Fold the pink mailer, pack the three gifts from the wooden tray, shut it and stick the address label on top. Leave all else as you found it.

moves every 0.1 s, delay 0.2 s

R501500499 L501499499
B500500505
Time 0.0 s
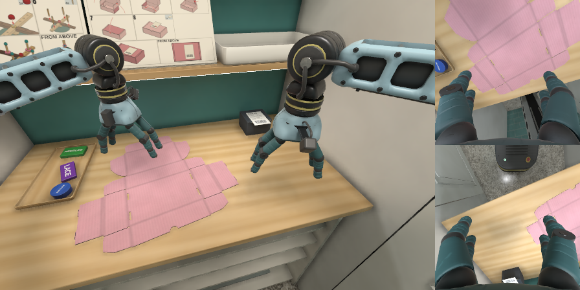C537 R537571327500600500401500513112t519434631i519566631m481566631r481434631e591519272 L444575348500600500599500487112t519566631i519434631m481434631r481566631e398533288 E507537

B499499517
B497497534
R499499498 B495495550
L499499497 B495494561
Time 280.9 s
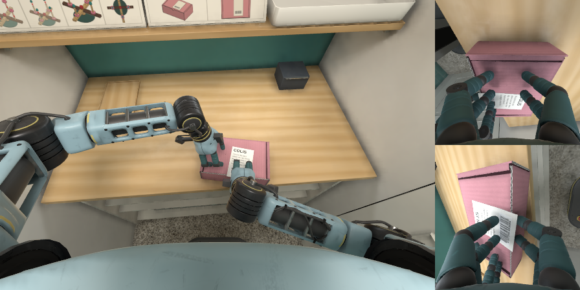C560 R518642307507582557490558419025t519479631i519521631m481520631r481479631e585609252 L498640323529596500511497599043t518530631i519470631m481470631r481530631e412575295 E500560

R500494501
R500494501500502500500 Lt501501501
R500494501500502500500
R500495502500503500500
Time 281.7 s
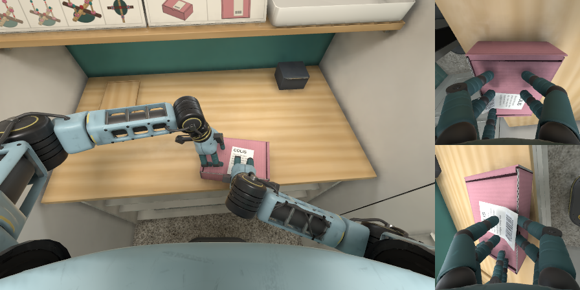C560 R518638308509582557486558419026t519479631i519521631m481520631r481479631e583610253 L498640323529596501511496599043t519530631i519470631m481470631r481530631e412575295 E500560

Lt500501500
hold
hold
R500500499503500500500t500505500i500494500m500495500r500504500
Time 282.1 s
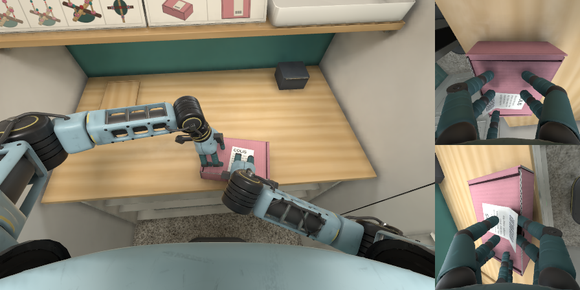C560 R518638309512582556483558420026t519479631i519521631m481520631r481479631e582610254 L498639323529596500511496599043t519530631i519471631m481470631r481530631e412575295 E500560

R499501497506500499500
R498502496509500498500t500505500i500494500m500495500r500505500
R498502496511500497500t500505500i500494500m500495500r500505500 Li500496501
R498503496513500497500t500505500i500494500m500495500r500504500
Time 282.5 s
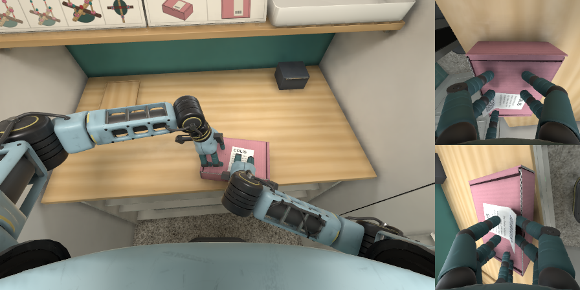C560 R518638309513579560483561423017t519483631i519517631m481517631r481482631e582610253 L498640323529596500511497599043t519530631i519470631m481470631r481530631e412575295 E500560

R498503496513500497500t500505500i500494500m500495500r500505500
R498503496512500498500t500505500i500494500m500495500r500504500
R498502497510500498500t500505500i500494500m500495500r500505500
Rt500505500i500495500m500495500r500505500
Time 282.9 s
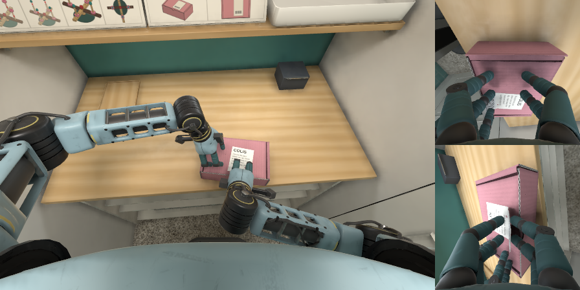C560 R518639308516567572486574434003t519490631i519509631m481510631r481488631e583610252 L498640323529596500511497599043t519530631i519470631m481470631r481530631e412575295 E500560

Rt500504500m500495500r500505500
Rt500501499r500505500
R500500500t500505498i500492497m500494498r500505498
Rt500511495i500483491m500485492r500513493
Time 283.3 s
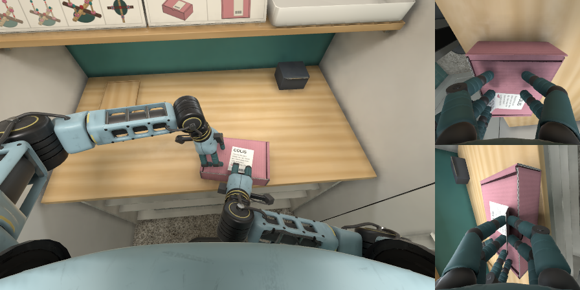C560 R518639307517563576487578438000t519493632i519507632m481507632r481492631e583610251 L498640323529596500511497599043t519530631i519470631m481470631r481530631e412575295 E500560

Rt500517491i500475485m500477486r500522487
Rt500517490i500474483m500476484r500523486 Li500496501
Rm500477485
R500499501t500516491 Li500495501
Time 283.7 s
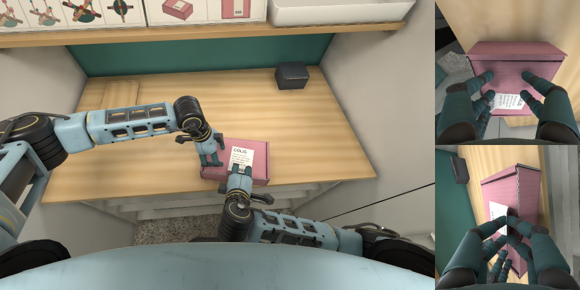C560 R518639307517563576487578438000t519494631i519505631m481505631r481494630e583610251 L498640323529596500511497599043t519530631i519470631m481470631r481530631e412575295 E500560

R500498502
R500496503
R500495504
R501495504 Li500495502
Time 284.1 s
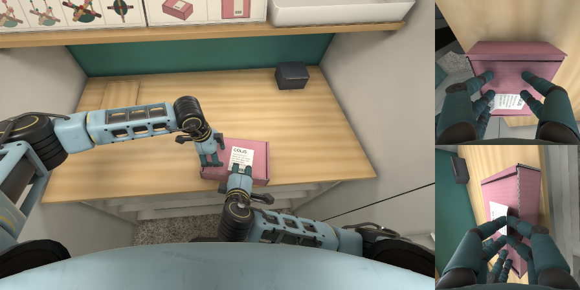C560 R518638308517563576487577438000t519494631i519505631m481505631r481494630e583610251 L498640323529596500511496599043t519530631i519470631m481470631r481530631e412575295 E500560

R501495504501500500500
R501495504
R500502501500500500500 L500500501
R500504501
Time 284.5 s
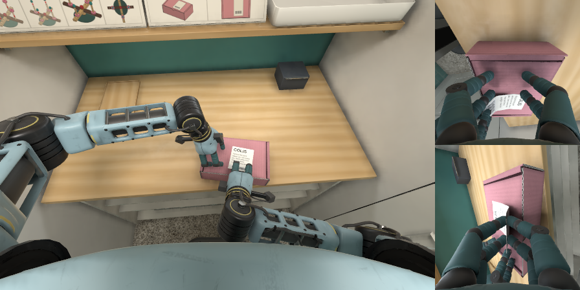C560 R518636308517563576487578438000t519494631i519505631m481505630r481494630e583610252 L498640323529596500511496599043t519530631i519471631m481470631r481530631e413575295 E500560

hold
L500501499i500495501
Lt500499500
Li500496500
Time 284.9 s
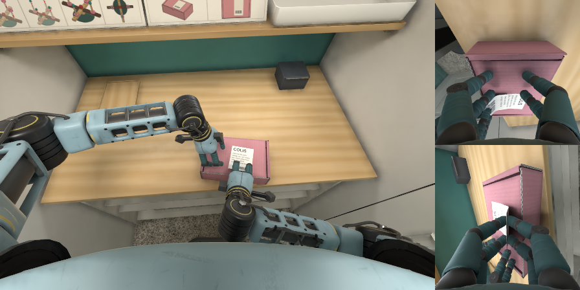C560 R518637308516564576487577438000t519494631i519505631m481505630r481494630e583610251 L498639323529596500511497599046t519531631i519469632m481470631r481530631e412574294 E500560

R500500500 L501500500500500501500
L502495503501499504500i500497500
L505493510502499508500
L509495518503499514500i500502500
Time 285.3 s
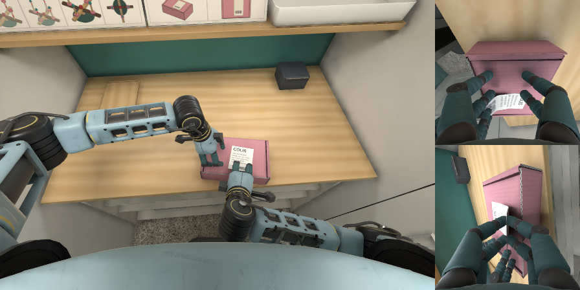C560 R518637308516563576487577438000t519494631i519505631m481505630r481494630e583610251 L498639323528596500511497599047t519530631i519467632m481470631r481530631e413574295 E500560

R500500499501500500500 L511501521503499516500i500503499
L510506518502499515500i500503499
L506509512502499512500
R500500499 L502510506
